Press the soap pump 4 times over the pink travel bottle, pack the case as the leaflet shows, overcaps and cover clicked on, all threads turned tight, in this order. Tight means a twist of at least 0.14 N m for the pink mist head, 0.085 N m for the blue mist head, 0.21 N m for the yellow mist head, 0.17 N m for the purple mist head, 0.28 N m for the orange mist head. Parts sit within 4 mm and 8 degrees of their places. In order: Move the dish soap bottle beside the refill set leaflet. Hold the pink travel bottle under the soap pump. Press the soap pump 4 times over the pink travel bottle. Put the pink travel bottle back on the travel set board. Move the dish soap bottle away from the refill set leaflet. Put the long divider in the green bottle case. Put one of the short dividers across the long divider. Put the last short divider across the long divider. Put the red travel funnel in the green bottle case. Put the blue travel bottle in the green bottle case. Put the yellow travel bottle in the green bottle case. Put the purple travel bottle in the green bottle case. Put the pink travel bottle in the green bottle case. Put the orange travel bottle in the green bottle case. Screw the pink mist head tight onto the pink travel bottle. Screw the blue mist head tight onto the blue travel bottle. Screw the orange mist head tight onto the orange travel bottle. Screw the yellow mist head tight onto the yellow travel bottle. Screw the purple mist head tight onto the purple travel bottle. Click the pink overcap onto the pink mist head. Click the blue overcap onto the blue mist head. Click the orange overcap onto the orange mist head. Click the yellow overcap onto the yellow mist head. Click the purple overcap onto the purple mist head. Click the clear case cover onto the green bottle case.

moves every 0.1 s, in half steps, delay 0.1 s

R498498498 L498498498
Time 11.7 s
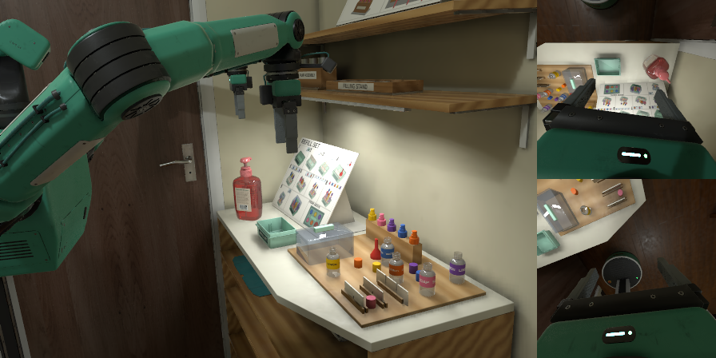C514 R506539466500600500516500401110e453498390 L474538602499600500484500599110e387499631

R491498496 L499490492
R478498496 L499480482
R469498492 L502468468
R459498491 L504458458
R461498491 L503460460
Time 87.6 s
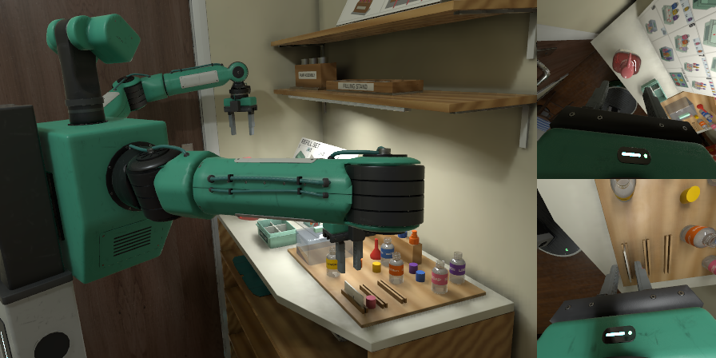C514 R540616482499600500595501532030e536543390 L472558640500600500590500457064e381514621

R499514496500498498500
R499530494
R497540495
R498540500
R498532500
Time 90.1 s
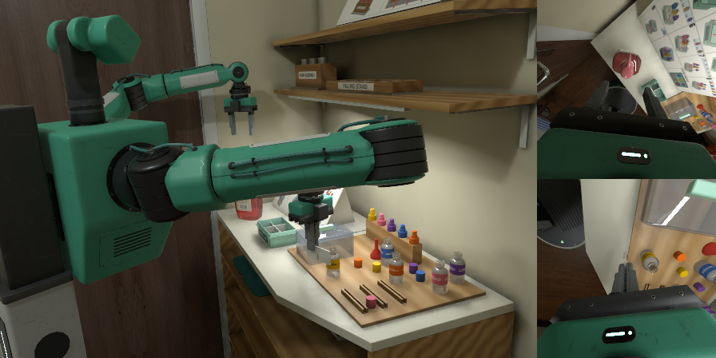C514 R517612513501600500574500567002e548534428 L472558640500600500590500457064e381514621

R434476596502462500500
R436478598502462500500
R437480600502458500500e486488623
R441482603500456500500e478488622
R451490605500462500500e470498619
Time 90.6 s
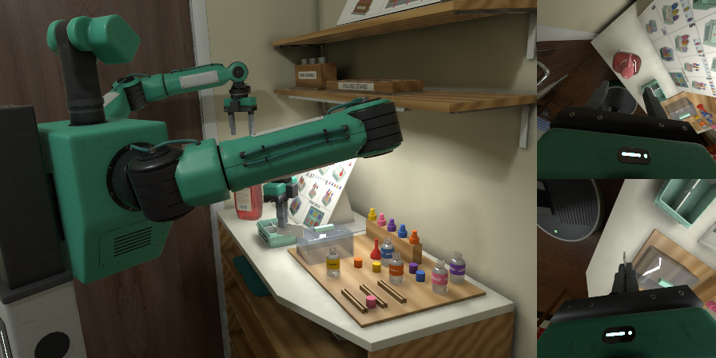C514 R500606541501600500543500590002e545530463 L472558640500600500590500457064e381514621

R458498608502470500500e466508612
R474512611502472500500e463518603
R490522610502470500500
R500528600502472500500
R506528580502476498500
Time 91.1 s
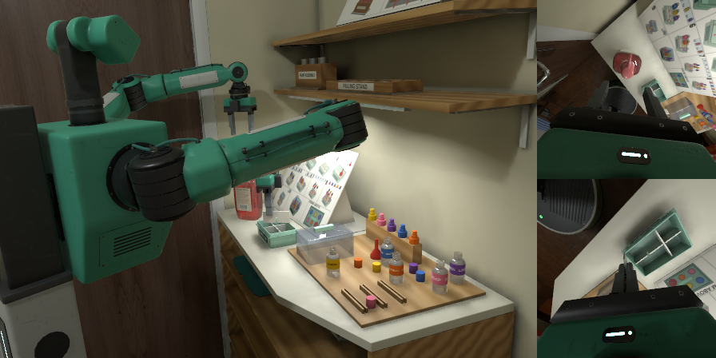C514 R493610572500600499515501599002e535535490 L472558640500600500590500457064e381514621

R507528550502484498500
R506524523502492498500
R505516507
hold
hold
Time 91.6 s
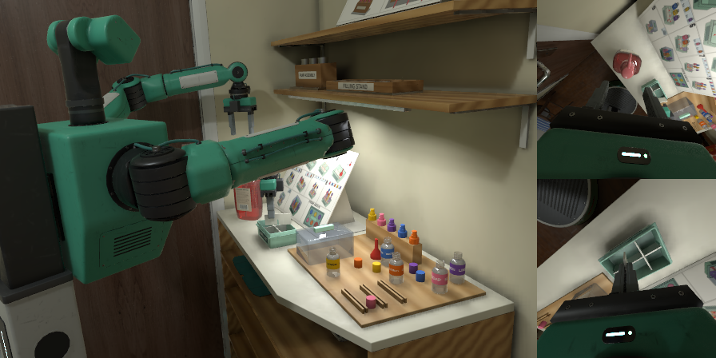C514 R494616579501600500507500600002e531539496 L472558640500600500590500457064e381514621

hold
hold
hold
hold
hold
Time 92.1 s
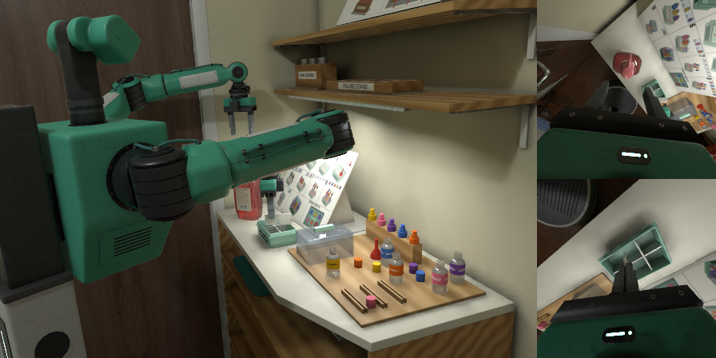C514 R494616579501600500507500600002e532539496 L472558640500600500590500457064e381514621

hold
R501498494
hold
hold
hold
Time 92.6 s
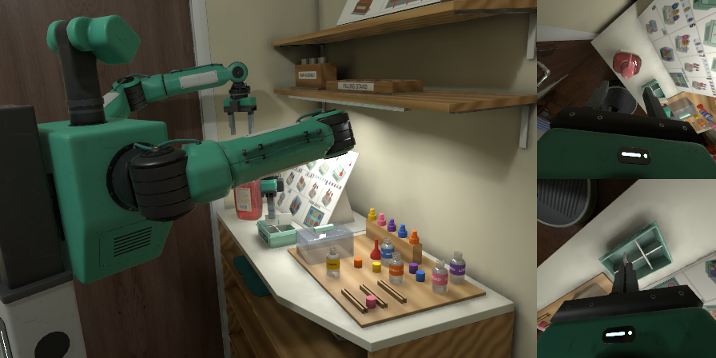C514 R494616579501600500507500600002e532539496 L472558640500600500590500457064e381514621

R500500498500498502500
R501504496
R501506496500500502500
R499506496
R498506498
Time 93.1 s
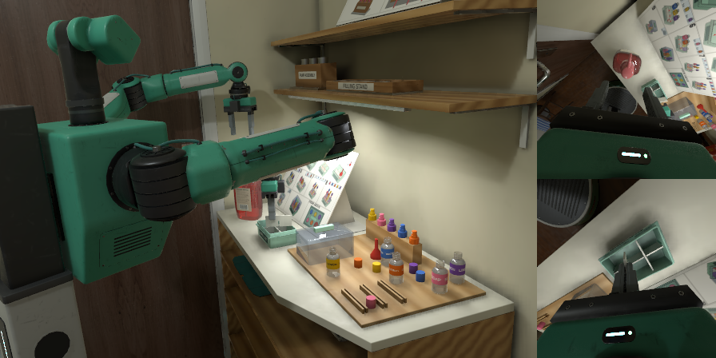C514 R494617579500600500507500600002e532540496 L472558640500600500590500457064e381514621

R498508498
R499508496500492500500
R501504492502476500500
R502500490502464500500
R500500490500460500500
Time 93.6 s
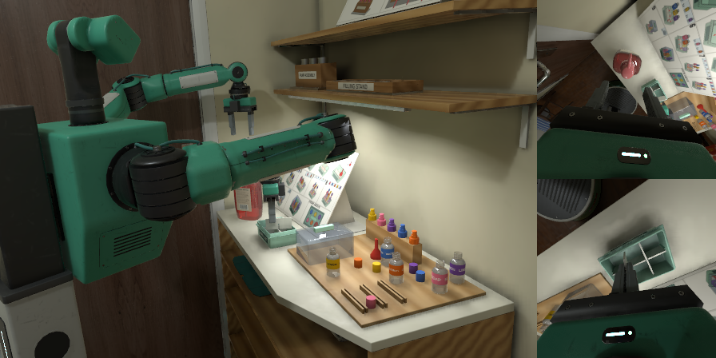C514 R495619578500600500491500600002e533541495 L472558640500600500590500457064e381514621

R499500492500464500500
R501498494500470500500
R501498496500480500500
R501502496500490500500
R501504496
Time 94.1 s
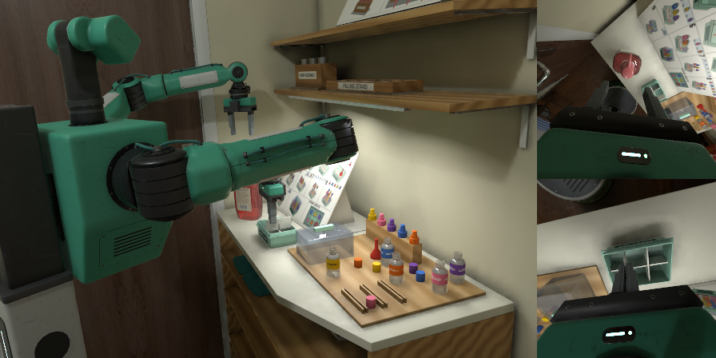C514 R495619577500600500467500594002e533542494 L472558640500600500590500457064e381514621

R498504498
R498506498
R500508498
R500510498
R498510498
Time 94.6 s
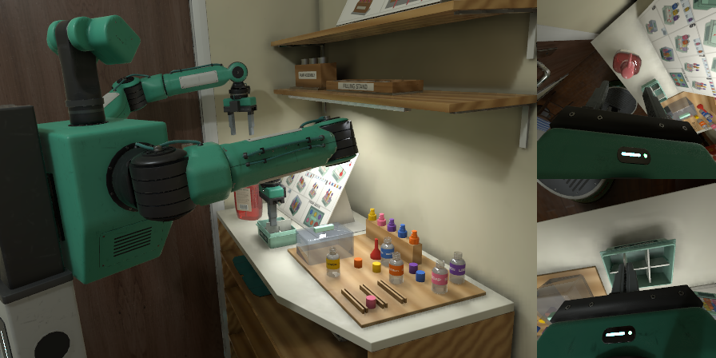C514 R495622577500600500467500594002e533543494 L472558640500600500590500457064e381514621

R499510496
R501508496
R500508498
R498510498
R498510498
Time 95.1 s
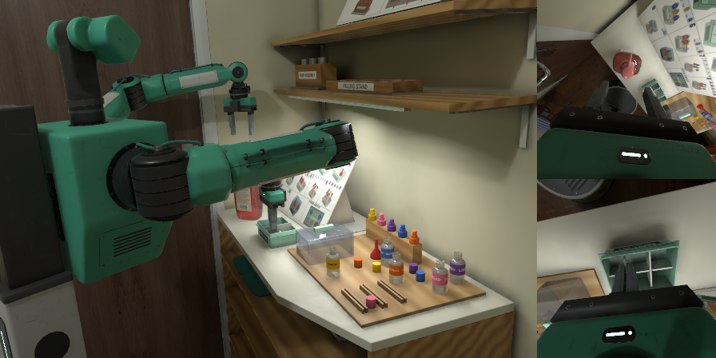C514 R495625577500600500467500594002e533545495 L472558640500600500590500457064e381514621

R500510498
R500510498
R498510498
R498508498
R499508496
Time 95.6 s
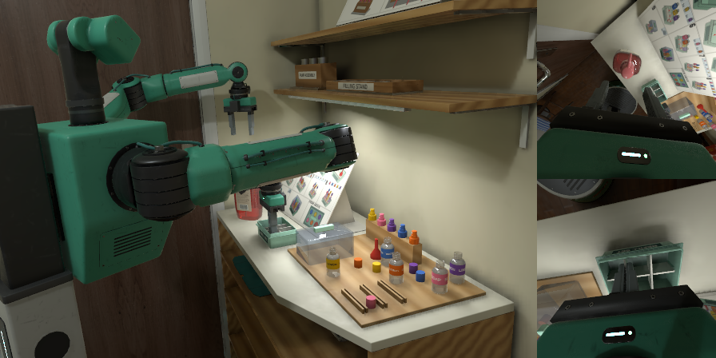C514 R495628577500600500467500594002e533547495 L472558640500600500590500457064e381514621

R501510496
R500508498
R498498498
hold
R500498498
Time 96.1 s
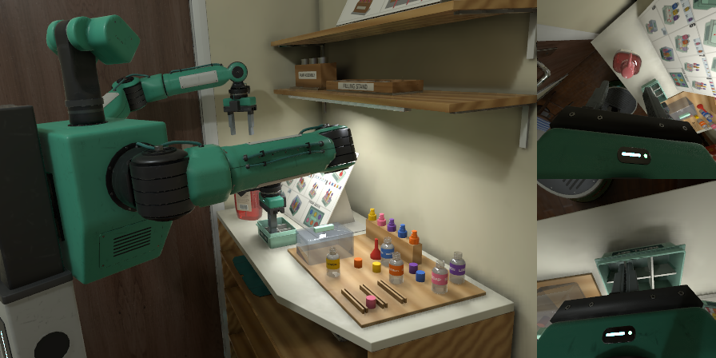C514 R494629577500600500467500594002e533547495 L472558640500600500590500457064e381514621

hold
hold
hold
R500498498500500500514
hold
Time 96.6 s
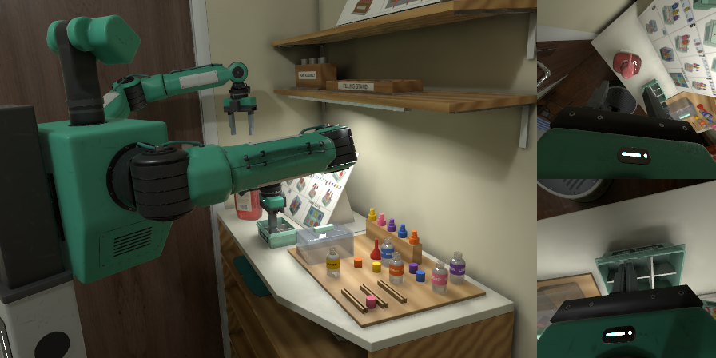C514 R495629577500600500467500594006e533547495 L472558640500600500590500457064e381514621

hold
hold
R498494498
R498478498
R505460493500502500518
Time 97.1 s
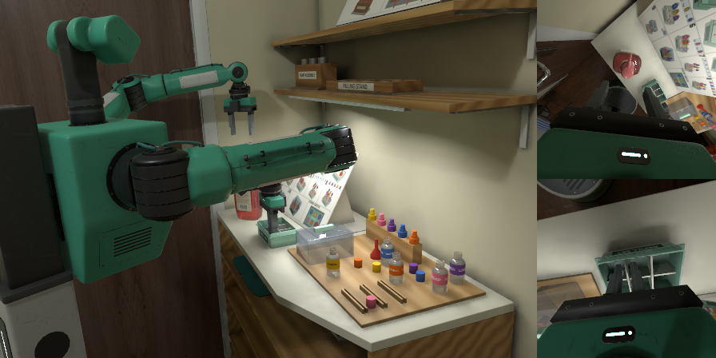C514 R494627577500600500467500594016e533546495 L472558640500600500590500457064e381514621

R528450481500512500500
R555446467500522500500
R578446453500530500500
R589450445500534500500
R596456442500534500500
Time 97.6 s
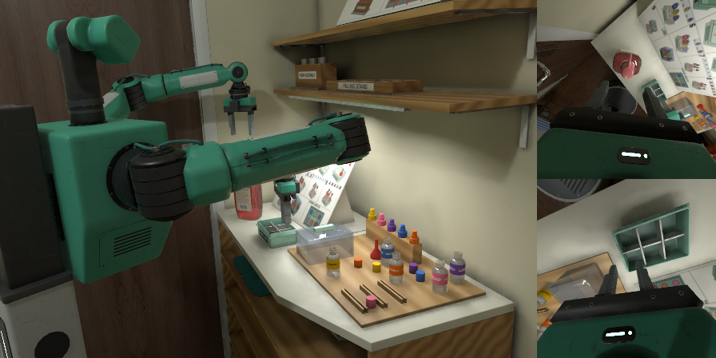C514 R511613568500600500488500599034e540539480 L472558640500600500590500457064e381514621

R596462442500534500500
R598470440500534500500
R600478439500534500500e519490430
R600488439500538500500e514490433
R600496441498540500500e511500441
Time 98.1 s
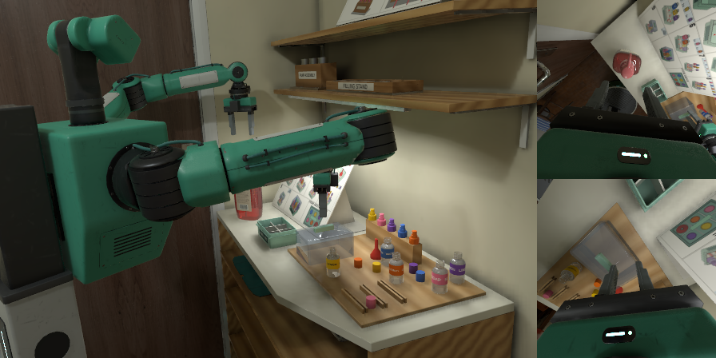C514 R538606552499600501522499598034e547535459 L472558640500600500590500457064e381514621

R600502441498540498500
R598506442500538498500
R589510447500534500500
R571510456500526500500
R550508468498518498500
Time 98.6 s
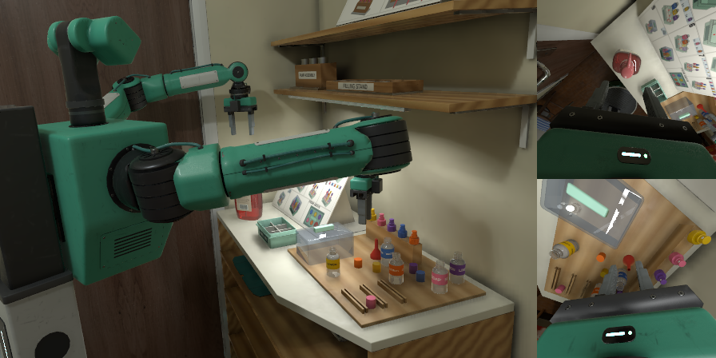C514 R564609537499600501553500585034e549538445 L472558640500600500590500457064e381514621

R532504479498512498500
R514500490
hold
R496498499500500500500
hold
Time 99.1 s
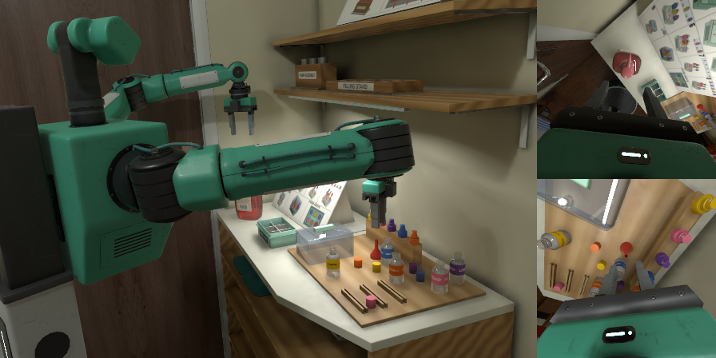C514 R568609534500600500558500582034e549538444 L472558640500600500590500457064e381514621

hold
hold
hold
hold
hold
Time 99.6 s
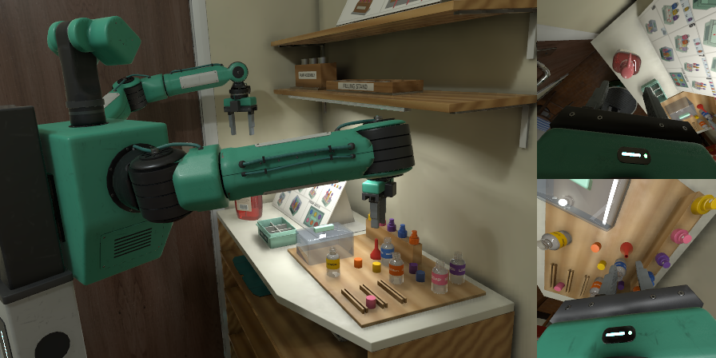C514 R568609534500600500558500582034e549538444 L472558640500600500590500457064e381514621

hold
R496498501
hold
hold
R498500500
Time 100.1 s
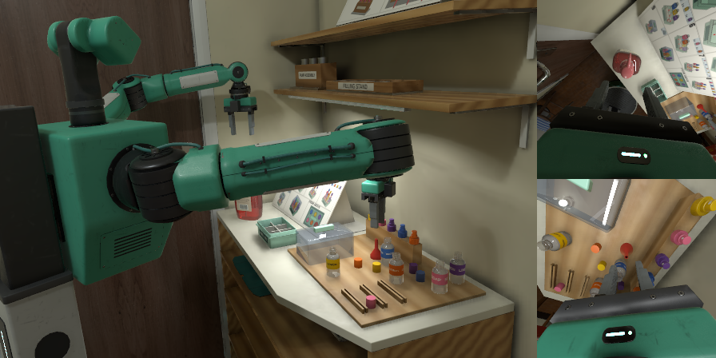C514 R568609535500600500557500582034e549538444 L472558640500600500590500457064e381514621

R496514501
R495530503
R495540503
R496542501
R498534500
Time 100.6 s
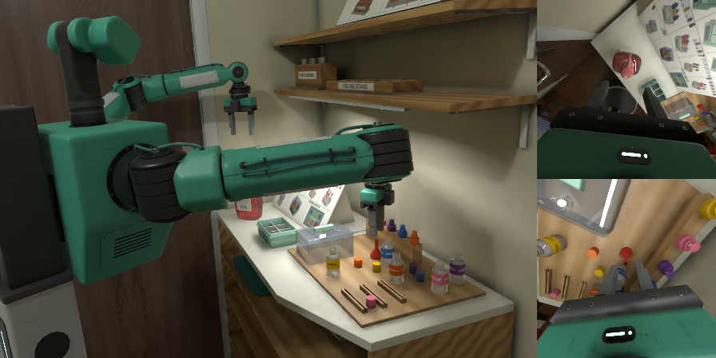C514 R567618536500600500557500582034e549542446 L472558640500600500590500457064e381514621

R498524498
R498512498e499502506
hold
hold
R498498500500500500473
